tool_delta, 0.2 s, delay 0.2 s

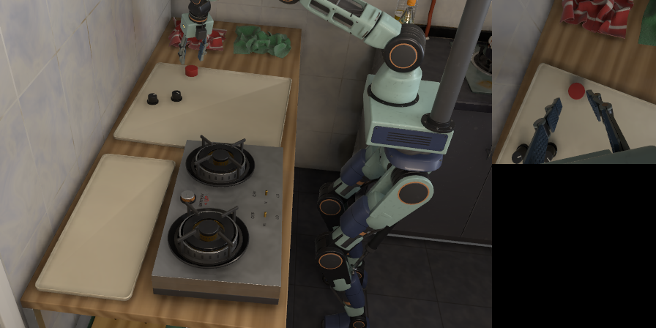R -151 896 1728, -15 95 28, 89 0 46, 60. Base. Camera 1785, 3 62 78, 100 -5 0

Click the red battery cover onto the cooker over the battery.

R512507525500501500500 B500500500
